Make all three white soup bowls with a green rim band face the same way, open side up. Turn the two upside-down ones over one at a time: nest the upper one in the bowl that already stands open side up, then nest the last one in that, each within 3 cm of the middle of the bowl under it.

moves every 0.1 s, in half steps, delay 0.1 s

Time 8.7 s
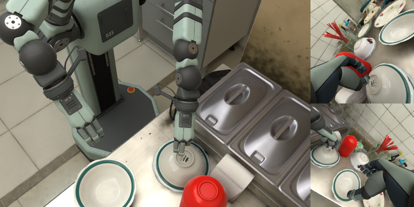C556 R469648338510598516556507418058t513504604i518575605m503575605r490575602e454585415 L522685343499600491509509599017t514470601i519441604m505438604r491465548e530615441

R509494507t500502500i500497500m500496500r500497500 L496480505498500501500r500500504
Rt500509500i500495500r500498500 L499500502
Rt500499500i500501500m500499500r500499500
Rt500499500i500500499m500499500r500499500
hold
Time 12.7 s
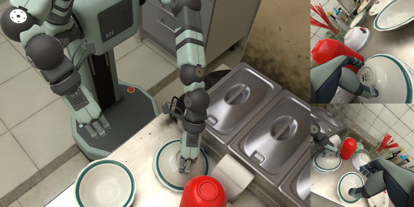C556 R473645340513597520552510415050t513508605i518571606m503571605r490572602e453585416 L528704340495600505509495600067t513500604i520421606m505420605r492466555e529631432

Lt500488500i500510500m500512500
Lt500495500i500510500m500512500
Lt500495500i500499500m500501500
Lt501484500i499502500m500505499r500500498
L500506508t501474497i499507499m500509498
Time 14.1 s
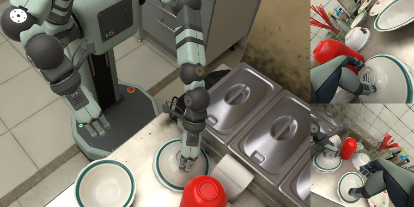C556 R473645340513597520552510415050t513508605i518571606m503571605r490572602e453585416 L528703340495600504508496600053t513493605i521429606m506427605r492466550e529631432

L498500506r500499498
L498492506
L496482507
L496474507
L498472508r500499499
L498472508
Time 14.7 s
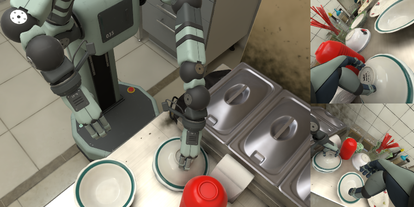C556 R473645340513597520552510415050t513508605i518571606m503571605r490572602e453585416 L527700341495600505509495600052t513493605i521429606m506427605r492465547e529629433

L498478506
L498488506
L498492506
L498496506
hold
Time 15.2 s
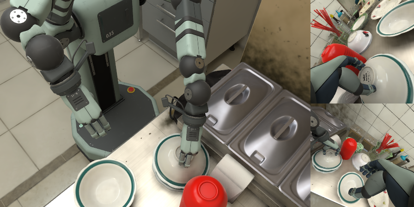C556 R473645340513597520552510415050t513508605i518571606m503571605r490572602e453585416 L527696341495600505509495600052t513493605i521429606m506427605r491464547e528626434

hold
R505496505502502499500 L496484505498500499500
R512490508505506497500 L492468506496500501500
R518484511507508496500 L491452508492500500500
R519482514510510495500 L489442509489500501500
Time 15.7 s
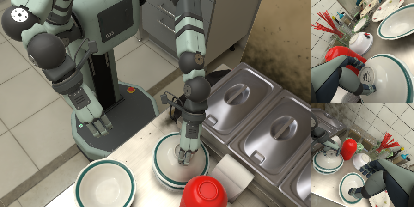C556 R475644340515596522550512414050t513508605i518571606m503571605r490572602e453585417 L526692341495600503509497600052t513493605i521429606m506427605r491464547e528624435

R523480515512510495500 L487430509487500501500
R527478514512512493500 L483422508485500500500
R529476515512514493500 L485412510481500501500
R529474515514514494500 L483412516477500502500
R530476517515514492500 L487430523472498502500
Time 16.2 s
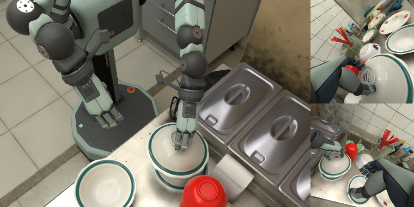C556 R482637344523592531541520411050t513508605i518571606m503571605r490572602e451584417 L522671342495599488509512599052t513493605i521429606m506427605r491464547e529611443

R532480518515514492500 L490452528466500503500
R533482516515514492500 L491468531464500502500
R533484516514514494500 L495480532464500502500e548500537
R531488515514514494500 L494488534464500502500
R531490515515516492500 L496494534465500500500
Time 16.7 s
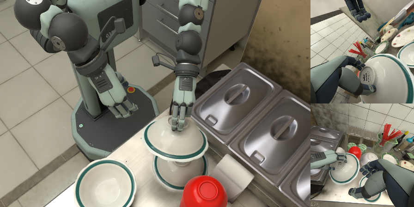C556 R492632347534585540530530410050t513508605i518571606m503571605r490572602e448583416 L520660348493590457507543590052t513493605i521429606m506427605r491464547e538602457

R529492517515514492500 L496496534465500500500
R527494516512514493500 L495498532466500503500
R527494514512512493500 L495500532464500502500
R525496513512510493500 L497500532464500502500
R519498512510510495500 L497502532464500502500
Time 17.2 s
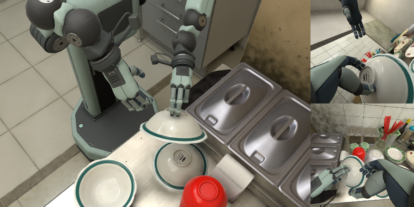C556 R500629351545577545522540411050t513508605i518571606m503571605r490572602e446582415 L519659355492573432506569573052t513493605i521429606m506427605r491464547e549606464

R516498511507510496500 L495502532464500502500
R514498510507508498500 L496500530464500502500
R510498509505504497500 L496500530464500502500
L496500530464500502500
L494500529464500502500e527604472
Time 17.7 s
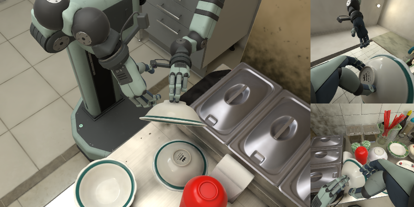C556 R505628353551572547517546413050t513508605i518571606m503571605r490572602e446582415 L519659363491544411503590544052t513493605i521429606m506427605r491464546e558621461

R499500504500500500500 L494500527466500503500e524610482
L497498526468498501500e517600490
L496498522473500501500e515586500
L496500520477500500500e507574504
R497502503 L498500516481500501500e501556502
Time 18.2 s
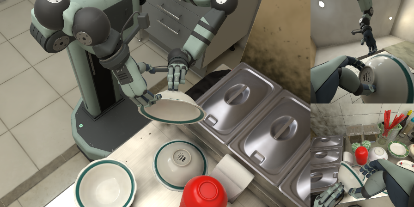C556 R505628353551571547517546413050t513508605i518571606m503571605r490572602e446582415 L519658369491517402501598517052t513493605i521429606m506427605r491464546e564646457

L497500512487500501500e501540498
L498498508492500500500e499522498
Le500508500
hold
hold
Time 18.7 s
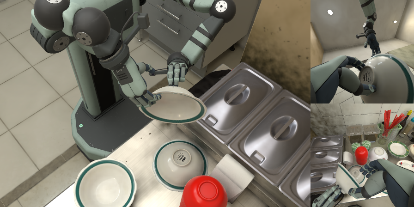C556 R505628353551572547517546413050t513508605i518571606m503571605r490572602e445582415 L519658371492509401501600509052t513493605i521429606m506427605r491464546e565655458

hold
L497500503
R496502505 L493500502
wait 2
R497500503
hold
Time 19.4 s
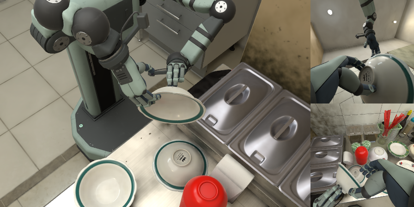C556 R505628353551572547517546413050t513508605i518571606m503571605r490572602e445582415 L519658371491509401501600509052t513493605i521429606m506427605r491464546e564655458

R499504504i500499500m500498500r500498500
R509524507500506500500t500504500i500495500m500495500r500495500 Lt503472495i498514498m499512499
R520544510502510501500m500495500
R528552518t500504500i500495500m500495500r500495500e549514502
R528548525500502500500t500504500i500495500m500495500r500495500
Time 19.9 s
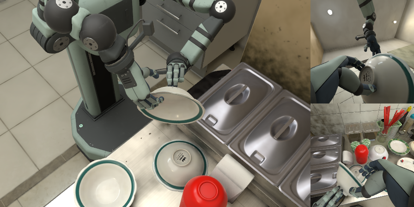C556 R508635354553571546513547413043t513511605i518566606m503566605r490567602e449583417 L519658371491509401501600509052t514493605i520429605m505428605r491464546e564655458

R523536523500502500500t500504500i500494500m500495500r500495500
R515526519t500504500i500494500m500495500r500495500
R505514510t500505500i500494500m500495500r500495500
R501504504t500505500i500494500m500495500r500495500 L498498501
Rt500505500i500494500m500495500r500495500
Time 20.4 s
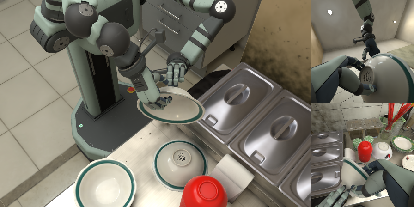C556 R514642358554571546512547413029t513517605i518558606m504559605r490560602e456585421 L519658371491509401501600509052t514493605i520429605m505428606r491464546e564655458

Rt500505500i500494500m500495500r500495500
Rt500506500i500494500m500495500r500495500 Lt500472495i499513499
Rt500506500i500494500m500495500r500495500
Rt500506500i500493500m500495500r500495500
Rt500506500i500493500m500495500r500495500
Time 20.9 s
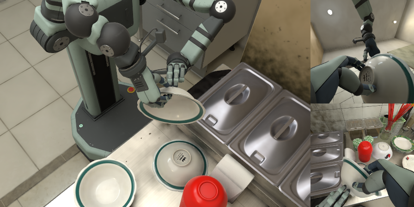C556 R514642358554571546512547413014t513524605i518550606m504552605r490553602e456585421 L519658370491509401501600509052t513493605i520429606m505428606r491464546e564655458

Rt500506500i500494500m500495500r500495500
Rt500506500i500498499m500494500r500494500
Rt500501500m500494500r500494500
Rt501513495i499490496m500498498r500493500
Rt502523490i499483494m500497497r500494500
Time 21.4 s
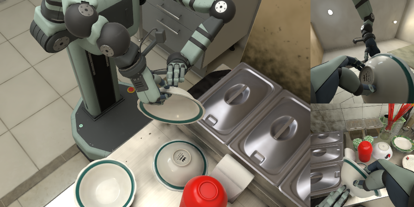C556 R514642358554571546512547413003t513529605i518546606m504543606r490544603e456585421 L519658370491509401501600509052t513493605i520429606m505428606r491464546e564655458

Rt503531484i498479491m500495496
Rt503529485i500479490
Rt503530485i502478490
Rr501495497
Ri499480490
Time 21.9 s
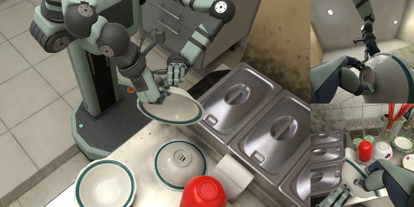C556 R514642358554571546512548413000t514531605i517544606m503540603r489539603e455585421 L519658370491508401501600508052t513493605i520429606m505428606r491464546e564655457

L497500503t500479497i499510499m501509499
Lt500493500i500503500m500503500
Lt499500500i500499500m500499500
Lt499500500
Lt499499500i500499500m500498500
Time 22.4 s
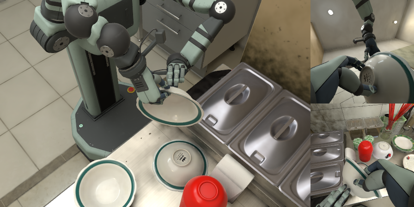C556 R514642358554570546512548413000t514532604i517542605m503540603r490538602e455585420 L519658370491508401500600508054t513495605i520429606m505428606r491464546e564655457

Lt500504500i500496500m500496500r500501503
Lt500506500i500493500m500493500r500501504
Rt500528485r501498499 Lt500508500i500490500m501491500r500500505
L497502503r500501505
Li500497500m501498500r500501504
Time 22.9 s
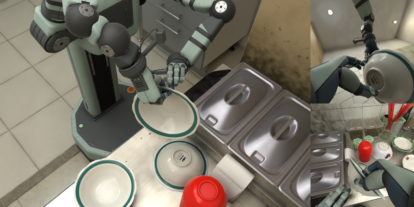C556 R514642358554571546512547413000t514533604i517543606m503540603r490538601e456585421 L519658370491509401501600509066t513500605i520422606m505420606r492465550e564655458

Lr500501503
Lr500500502
R495500503498500499500 L498500506502500501500
R488502497493496502500 L500498515509500498500r500500501e516496525
R481506493487494502500e505504491 L502496523515500498500e524490540
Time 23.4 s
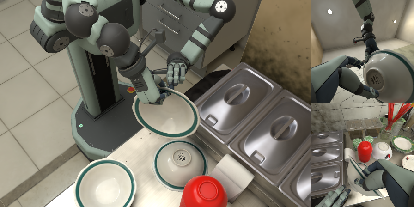C556 R514642358554571545512547412000t514533604i517543606m503540603r490538602e456585421 L519658371491510401501600509072t512503605i520418606m506418606r492466555e564655458

R474512488480492503500e501500496 L505502518523500498500e525478545
R466516486476490505500e498498499 L504510507530500498500e519460537
R459520482471488506500e494498500 L504516495534500497500
R456524481467486505500e492498500 L502522486537500496500
R454526480466484503500e496498499 L504524480537500496500
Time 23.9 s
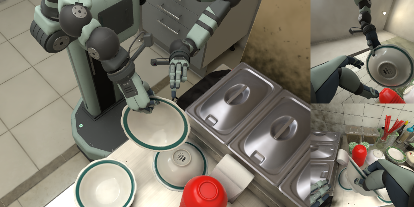C556 R505647353546582533519527406000t514533604i517543606m503540603r490538602e454584425 L520661372492536407503593536072t512503605i520418606m506418606r492466555e570646468

R454526480466484503500e497498495 L504524478536500498500
R456528481466486503500e502500492 L505526476536500498500
R455528483464486502500 L503528474537500496500
R452528484465486500500t499527485m501497498 L504528472538500496500
R452530484465486498500 L504528470538500498500
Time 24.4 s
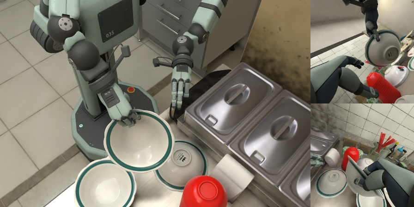C556 R493656347541591510533496406000t514533604i517543606m503540603r490538602e452583427 L522669365493565424507576565072t512503605i520418606m506418606r492466555e566627470

R452532484465486498500 L503530470538498498500
R454534485464486496500e496502441 L503532470538498496500
R456534487464486494500e483504420 L504534470538498496500
R456534487466486494500e466506401 L505536468536500498500
R454536487465486492500e439514379 L503538468536500498500
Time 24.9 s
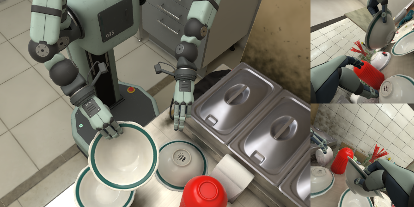C556 R481665341544589486544465417000t514533604i517543606m504540603r490538602e447583415 L523678357496588452508548587072t512503605i520418606m506418606r492466555e556616462

R454538487465486492500 L503544468537500496500
R453538489465488490500 L501548467537500496500
R453538491468488489500 L503552468535500495500
R455538491468486489500 L503556468532500497500
R457538492466486488500e370624415 L502560471528500498500e456564435
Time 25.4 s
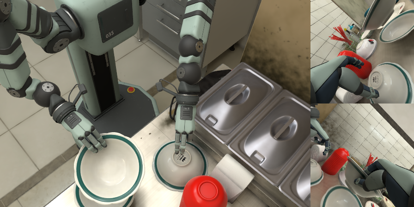C556 R470675337555577467547439437000t514533604i517543606m504540603r490538602e416593382 L524692348499599484509516598072t512503605i520418606m506418606r492466555e544619447

R462536493470488487500e384622446 L502552478521498498500e464564446
R468532497474490488500e416604468 L502540486517498499500
R475522501480492490500 L501520496
R480518503486494492500t498528485r500498499
R491510504491496495500 L500500506500500500500
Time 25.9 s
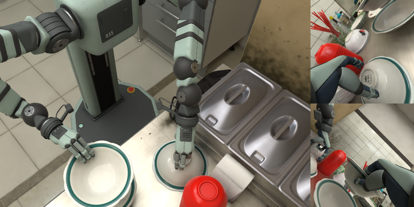C556 R461684334565562456545422457000t514532604i517543606m504540603r490538602e389621369 L525703343500600500508500600072t512503605i520418606m506418606r492466555e534629435

hold
hold
hold
R499514502501498504500
R500532500504496509500
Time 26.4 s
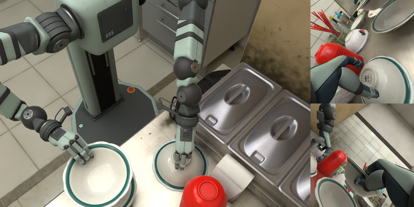C556 R460685334566560455545420460000t514532604i517543606m504540603r490538602e387625368 L525703343500600501509499600072t512503605i520418606m506418606r492466555e534630435

R501544498507494512500
R502546499507494512500
R502544501505494510500
R501538502504496507500
R499530504
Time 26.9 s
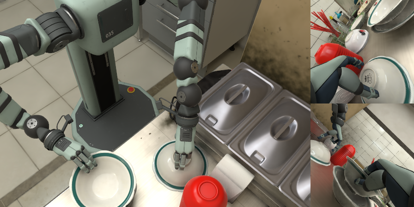C556 R461698332561570463555429457000t514532604i517543606m504541603r490539602e388628366 L525703343500600501509499600072t512503605i520418606m506418606r492466555e534630435

R496526505499498502500
R496520505
R499514504t497527486i498481491r501496498
L501500504
hold
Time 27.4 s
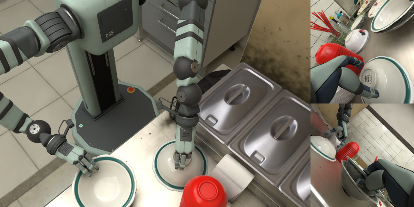C556 R461704332560571464557430457000t513532604i518543606m504541603r490539602e386634365 L525703343500600501509499600072t512503605i520418606m506418606r492466555e534629435

hold
R498498506i497483491
hold
R499498504t498515494i499491496m500498499r500498499
R501496502t500499500i500500501m500499500r500499500
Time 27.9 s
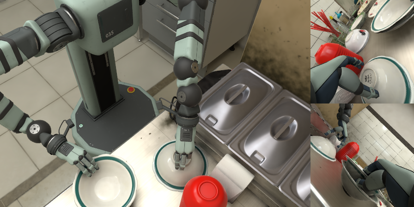C556 R461704333560571464557430457000t513532604i519543605m504541603r489539602e386634365 L525703343500600501509499600072t512503605i520418606m506418606r492466555e534630435

R504494501m500501500r500501500
R504492501i500501501
R502494501t499501499i500501500m500502500r500502500
R501494504t499501499i500501500m500502500r500502500
R498494508t499497499i499505500m500505500r500506500
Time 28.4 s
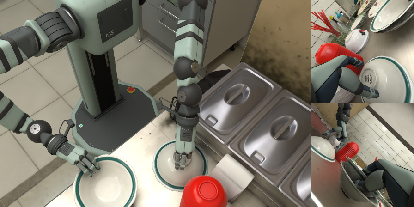C556 R462703332560571464557430457002t514528605i519544606m504542603r489540602e386633365 L525703343500600501509499600072t512503605i520418606m506418606r492466555e534630435

R495496511t499494500i499513501m500510502r500514501
R493498517t499492499i499513500m500512502r500516501
R488500521t499492499i499508499r500511500
R485500525t500492500m499506501
R484500527t500493501
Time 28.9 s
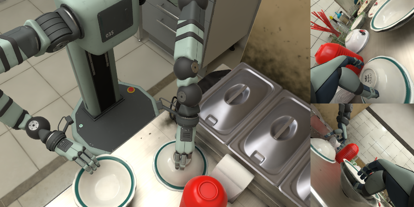C556 R460702335560571463557430458021t512522603i518556605m504554605r489556603e386632365 L525703343500600501509499600072t512503605i520418606m506418606r492466555e534630435

R483494529t500494501
R483484529501500502500
R487472523503502505500t500501500
R491464518505502505500t500505500e519448512
R494468513503502503500t501506500e513456514
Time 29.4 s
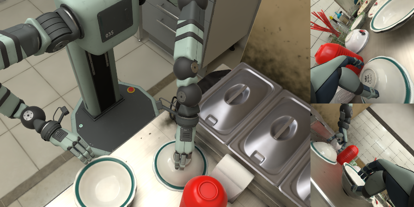C556 R456699341559572464558431456028t512516604i517557605m503557605r489557602e389627366 L525703343500600501509499600072t512503605i520418606m506418606r492466555e534630435

R496484507e507480506
Re502496499
hold
hold
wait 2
R500500506
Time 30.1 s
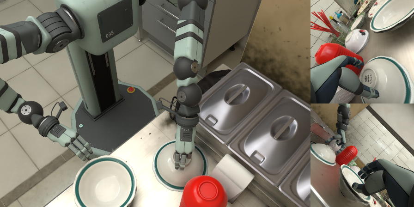C556 R456695342557574465559433455022t513522604i517557605m503557605r489557602e390621368 L525703343500600501509499600072t512503605i520418606m506418606r492466555e534630435

hold
R500498506
hold
R499500504
hold
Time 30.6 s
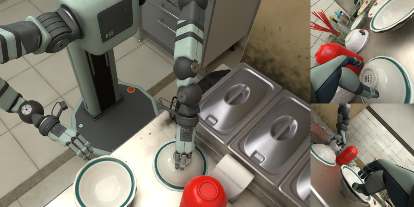C556 R456695342558574465558433455022t513522604i517557605m503557605r489557602e390621368 L525703343500600501509499600072t512503605i520418606m506418606r492466555e534630435

L501504502
L501508502
L502510501
L504508501
L503510503
L501512504
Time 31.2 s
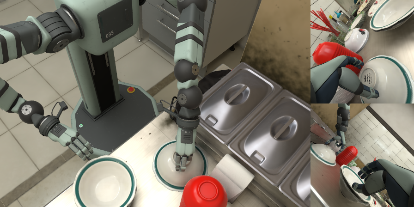C556 R456695342557574465559433455022t513522604i517557605m503557605r489557602e390621368 L525705342500600501509499600072t512503605i520418606m506418606r492466555e534631434

L499512504
L499510504
L501510504
L500510506
L498498506t500496501
